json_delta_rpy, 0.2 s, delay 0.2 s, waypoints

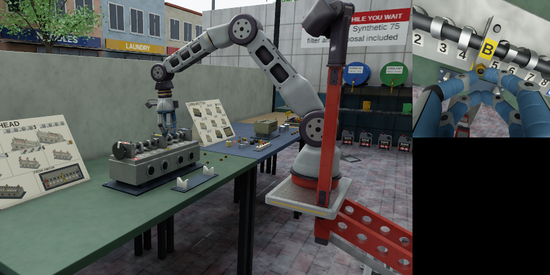R 881 92 196, -9 -3 -100, 37 -93 0, 5, tips 15 -10 146, 18 10 145, -18 4 145, -18 -5 145. Base. Camera 56 1089 441, 53 -83 -20, -84 -54 2

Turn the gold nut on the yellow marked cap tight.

{"arm": {"position": {"x": 5.9, "y": 11.2, "z": 0.0}, "rotation": {"roll": 0.3, "pitch": -1.1, "yaw": -25.5}, "grip": 0.00, "thumb": {"thumb_x": 3.6, "thumb_y": 24.0, "thumb_z": -13.6}, "index": {"index_x": -2.0, "index_y": -30.7, "index_z": -18.7}, "middle": {"middle_x": 0.0, "middle_y": -30.2, "middle_z": -20.3}, "ring": {"ring_x": 0.0, "ring_y": 30.2, "ring_z": -20.2}}, "base": {"forward": 0.1, "left": 0.6, "turn_left": 0.0}}
